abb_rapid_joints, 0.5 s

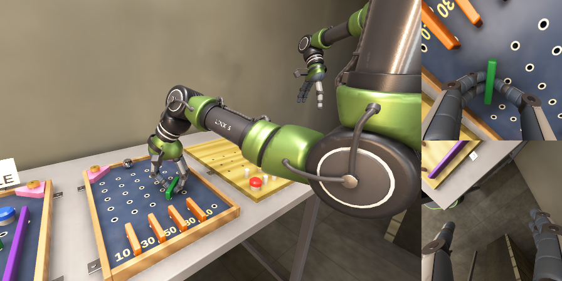R joints -14 73 3 10 -115 15, 685 -52 186, 0 0 -100, 100 0 0, 126, tips 0 -75 146, 12 74 147, -12 74 147. L joints 42 -7 108 -22 -72 -142, 343 496 20, -2 -8 -100, 20 98 -8, 7, tips 0 9 144, 12 -14 147, -12 -15 147. Torso joints 723. Base. Camera -129 412 336, 93 -5 -36, -5 -100 0
T_ROB_R: MoveAbsJ [-14.0,73.2,3.3,9.9,-115.4,15.2], vmax, fine, tool0;
T_ROB_R: g_MoveTo 126.1;
T_ROB_R: Set_thumb [0.0,-74.8,145.6];
T_ROB_R: Set_index [11.5,73.6,146.7];
T_ROB_R: Set_middle [-11.5,73.6,146.7];
T_ROB_L: MoveAbsJ [41.6,-7.0,107.8,-21.6,-72.4,-141.9], vmax, fine, tool0;
T_ROB_L: g_MoveTo 7.0;
T_ROB_L: Set_thumb [0.0,9.4,143.7];
T_ROB_L: Set_index [11.5,-14.4,146.9];
T_ROB_L: Set_middle [-11.5,-14.9,146.6];
Set_torso [723.2];
Set_base [0.0,0.0,0.0];

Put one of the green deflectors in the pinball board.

T_ROB_R: MoveAbsJ [-14.1,73.2,3.3,9.9,-115.3,15.2], vmax, fine, tool0;
T_ROB_L: MoveAbsJ [41.6,-7.2,108.0,-21.6,-72.5,-141.9], vmax, fine, tool0;
T_ROB_L: g_MoveTo 21.3;
T_ROB_L: Set_thumb [0.0,18.9,144.7];
T_ROB_L: Set_index [11.5,-19.8,147.2];
T_ROB_L: Set_middle [-11.5,-20.3,146.9];
Set_base [0.1,-0.1,0.0];
